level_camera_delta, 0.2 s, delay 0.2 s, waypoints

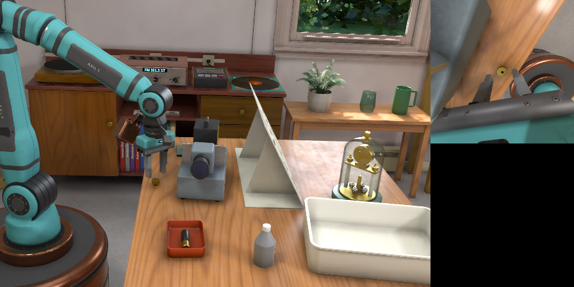R -149 679 1408, 0 100 0, -74 0 -67, 43. Camera 725, 2 38 92, 100 -5 0

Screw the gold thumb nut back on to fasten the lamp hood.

R500528500
